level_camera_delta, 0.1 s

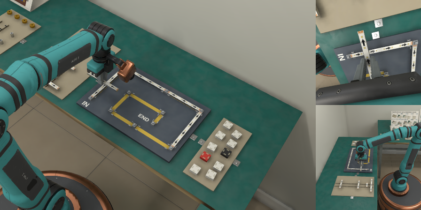R -143 1112 1012, -1 100 1, 57 0 82, 13. Camera 1179, 5 78 63, 100 -7 0

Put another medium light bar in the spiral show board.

R549500447499500499487
